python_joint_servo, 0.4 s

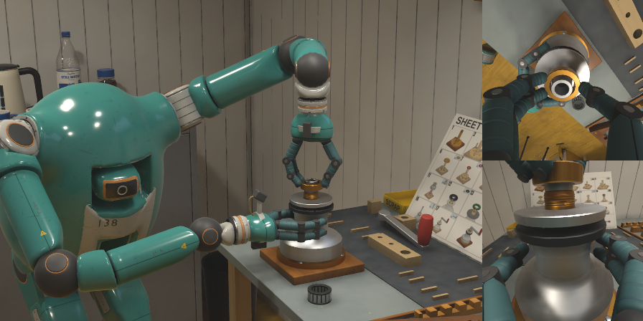R joints 73 25 -53 94 38 -12 103, 540 211 103, 37 93 -1, 93 -37 0, 87, tips 0 -54 146, 12 49 147, -12 49 147. L joints 138 69 -99 89 -65 90 71, 542 217 194, -1 1 -100, 90 43 0, 39, tips 0 29 145, 12 -27 146, -12 -27 146. Torso joints 391. Base. Camera 1582 -924 659, -72 65 -26, 67 74 -2
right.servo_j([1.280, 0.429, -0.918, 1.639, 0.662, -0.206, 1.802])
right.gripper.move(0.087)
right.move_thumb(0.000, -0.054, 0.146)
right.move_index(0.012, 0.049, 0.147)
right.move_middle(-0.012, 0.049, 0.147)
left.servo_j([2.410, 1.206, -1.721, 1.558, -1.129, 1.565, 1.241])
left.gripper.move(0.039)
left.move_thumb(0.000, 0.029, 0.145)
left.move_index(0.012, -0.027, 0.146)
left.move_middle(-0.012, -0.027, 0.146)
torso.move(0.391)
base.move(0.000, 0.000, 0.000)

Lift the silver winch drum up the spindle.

right.servo_j([1.281, 0.427, -0.918, 1.638, 0.661, -0.207, 1.802])
right.gripper.move(0.074)
right.move_thumb(0.000, -0.048, 0.146)
right.move_index(0.012, 0.042, 0.146)
right.move_middle(-0.012, 0.042, 0.146)
left.servo_j([2.464, 1.307, -1.692, 1.560, -1.115, 1.675, 1.202])
left.gripper.move(0.024)
left.move_thumb(0.000, 0.016, 0.142)
left.move_index(0.012, -0.016, 0.144)
left.move_middle(-0.012, -0.015, 0.144)
